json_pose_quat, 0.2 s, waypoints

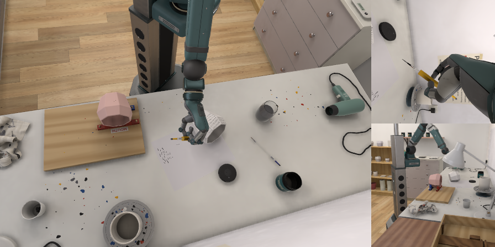R 441 -482 209, 0 -68 -73, 95 -24 22, 3, tips 18 31 106, 19 55 108, 6 42 69. Base. Camera 515 -713 891, -15 37 -91, 78 61 12
{"arm": {"position": [0.441, -0.482, 0.209], "rotation": [0.298, 0.757, 0.541, -0.214], "gripper": 0.003, "thumb": [0.018, 0.031, 0.106], "index": [0.019, 0.055, 0.108], "middle": [0.006, 0.042, 0.069]}, "base": [0.000, 0.000, 0.000]}

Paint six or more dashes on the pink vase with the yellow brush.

{"arm": {"position": [0.499, -0.466, 0.208], "rotation": [0.323, 0.716, 0.581, -0.216], "gripper": 0.001, "thumb": [0.018, 0.032, 0.106], "index": [0.019, 0.053, 0.106]}}
